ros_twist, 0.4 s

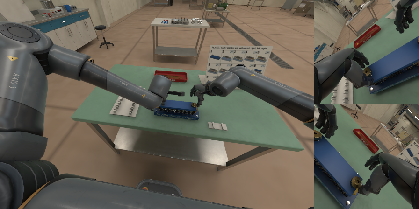R 580 -151 100, 3 0 -100, 97 25 3, 66, tips 14 6 124, 27 88 125, 6 88 125, -16 88 121. L 547 38 100, 3 1 -100, -100 -9 -3, 43, tips 17 -17 124, 26 -76 124, 6 -76 124, -15 -76 121. Base. Camera 127 10 542, 65 10 -75, 14 -99 0

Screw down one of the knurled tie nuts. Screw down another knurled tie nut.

right_twist: {linear: {x: -0.054, y: 0.021, z: -0.001}, angular: {x: 0.01, y: -0.01, z: 0.18}}
right_gripper: {position: 0.064}
right_thumb: {thumb_x: 0.003, thumb_y: -0.003, thumb_z: -0.001}
right_index: {index_x: 0.000, index_y: -0.006, index_z: 0.000}
right_middle: {middle_x: 0.000, middle_y: -0.010, middle_z: 0.000}
right_ring: {ring_x: 0.000, ring_y: -0.009, ring_z: 0.000}
left_twist: {linear: {x: 0.001, y: 0.001, z: -0.002}, angular: {x: -0.01, y: 0.00, z: 0.01}}
left_gripper: {position: 0.043}
left_thumb: {thumb_x: 0.000, thumb_y: 0.000, thumb_z: 0.000}
left_index: {index_x: 0.000, index_y: 0.000, index_z: 0.000}
left_middle: {middle_x: 0.000, middle_y: 0.000, middle_z: 0.000}
left_ring: {ring_x: 0.000, ring_y: 0.000, ring_z: 0.000}
cmd_vel: {linear: {x: 0.000, y: 0.000}, angular: {z: 0.003}}
